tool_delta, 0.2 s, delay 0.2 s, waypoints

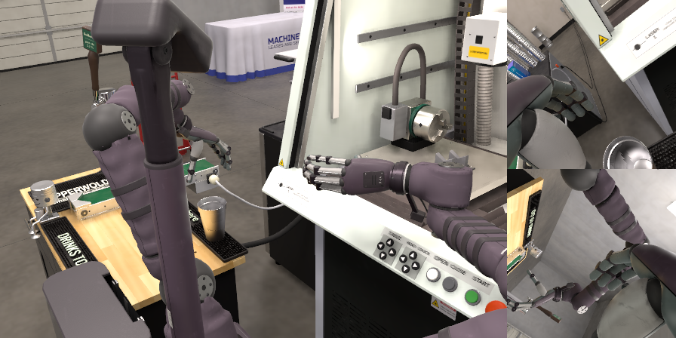R 150 440 965, -40 2 92, -91 5 -40, 110, tips 15 -21 139, 21 105 141, 4 104 141, -13 105 136, -28 106 121. L -163 583 1285, 3 100 -1, -83 2 -56, 112, tips 15 21 139, 21 -105 140, 4 -106 141, -12 -106 136, -28 -108 120. Camera 820, -2 41 91, 100 6 0

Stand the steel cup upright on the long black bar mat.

R500500500500500501501t500500500i500501499m500500500r500500500l500502499 L500499498499499500499t500499500i500500500r499500500l500499500
